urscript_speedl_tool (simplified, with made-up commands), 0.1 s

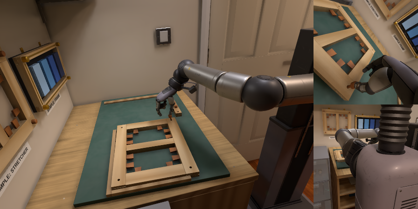R 7 374 629, 0 100 0, -99 0 -15, 18, tips 12 17 105, 13 60 105, 6 37 62, -8 33 55. Base. Camera 449, -4 46 88, 100 8 0

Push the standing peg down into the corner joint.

speedl(in_tool([-0.002, -0.004, 0.032, 0.00, 0.00, 0.00]), a=5)
rq_move(200)
set_thumb([0.000, 0.000, 0.000])
set_index([0.000, 0.000, 0.000])
set_middle([0.000, 0.000, 0.000])
set_ring([0.000, 0.000, 0.000])
set_base([0.000, 0.000, 0.00])
